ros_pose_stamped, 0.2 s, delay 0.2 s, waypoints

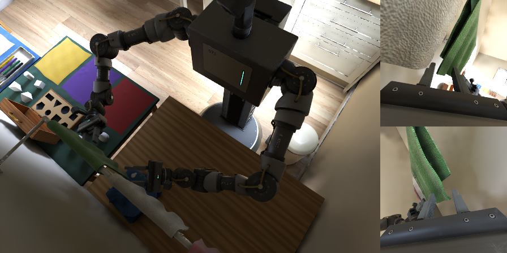R 676 -258 1137, 58 72 39, 82 -51 -27, 40. L 679 -50 1144, 57 -72 39, -82 -50 27, 40. Base. Camera 618 267 1949, -25 -28 -93, -60 79 -8
right_pose: {position: {x: 0.6760, y: -0.2581, z: 1.1373}, orientation: {x: -0.530, y: -0.162, z: -0.690, w: 0.466}}
right_gripper: {position: 0.0400}
left_pose: {position: {x: 0.6787, y: -0.0497, z: 1.1441}, orientation: {x: 0.528, y: -0.165, z: 0.686, w: 0.472}}
left_gripper: {position: 0.0397}
base: {forward: 0.0000, left: 0.0000, turn_left: 0.000}

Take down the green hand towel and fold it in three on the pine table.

right_pose: {position: {x: 0.6782, y: -0.2563, z: 1.1385}, orientation: {x: -0.530, y: -0.162, z: -0.691, w: 0.464}}
left_pose: {position: {x: 0.6817, y: -0.0530, z: 1.1454}, orientation: {x: 0.529, y: -0.165, z: 0.686, w: 0.471}}
base: {forward: 0.0001, left: 0.0000, turn_left: -0.001}
